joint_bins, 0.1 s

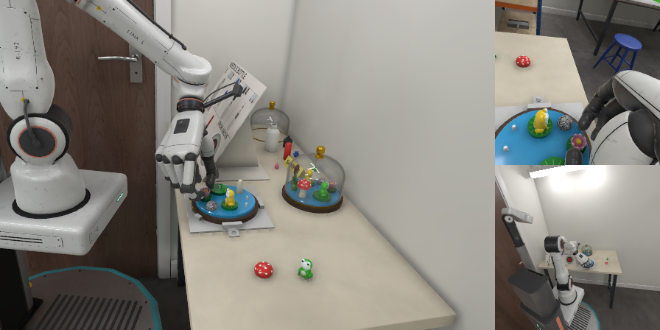R joints -20 -8 135 -64 81 131, 443 -30 819, 32 -5 -95, -28 -96 -4, 16, tips 24 40 154, 24 94 156, 9 62 103, -14 58 89, -31 56 82. Torso joints 335. Base. Camera 520 -749 1233, 2 91 -42, 100 3 9

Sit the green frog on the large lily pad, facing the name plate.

134 123 125 125 126 112 35 128 128 128 128 128 128 128 128 128 128 128 129 128 128 128 128 128 128 128
